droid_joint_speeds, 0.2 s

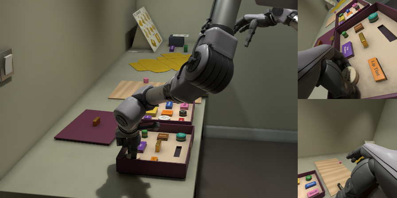R joints -18 10 137 20 -55 21, 431 -227 334, 38 42 -82, 92 -14 36, 96, tips 15 -12 123, 26 105 124, 5 106 125, -16 106 122, -40 102 103. L joints -29 35 95 63 -35 -48, 273 409 35, 0 0 -100, -85 52 0, 39, tips 15 -19 124, 23 -74 126, 5 -73 126, -12 -43 56, -28 -40 51. Torso joints 648. Base. Camera -766 1096 676, 76 -55 -33, -59 -81 0

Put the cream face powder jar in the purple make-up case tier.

[0.00, 0.00, 0.00, 0.00, 0.00, 0.00, 0.00, 0.000, 0.000, 0.000, 0.000, 0.000, 0.000, 0.000, 0.000, 0.000, 0.000, 0.000, 0.000, 0.000, 0.000, 0.000, 0.00, 0.02, 0.01, 0.01, 0.00, 0.01, 0.58, 0.000, 0.006, -0.005, 0.000, -0.011, 0.000, 0.000, -0.011, 0.001, 0.000, 0.000, 0.000, 0.000, 0.000, 0.000, 0.000, 0.000, 0.000, 0.00]
